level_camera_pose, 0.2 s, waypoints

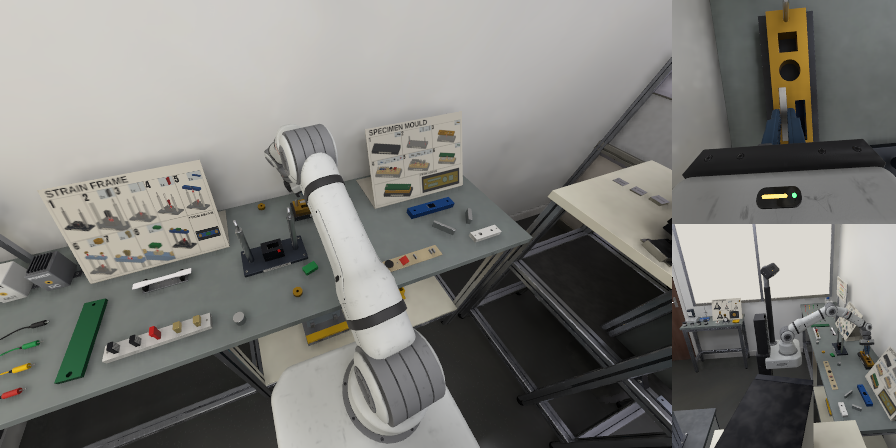R -105 679 744, 35 93 11, 32 -1 -95, 9. Base. Camera 734, 0 75 67, 100 0 0
R474670436535593511532499405009 B500500500

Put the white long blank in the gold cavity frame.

R474670436535593511532499405048
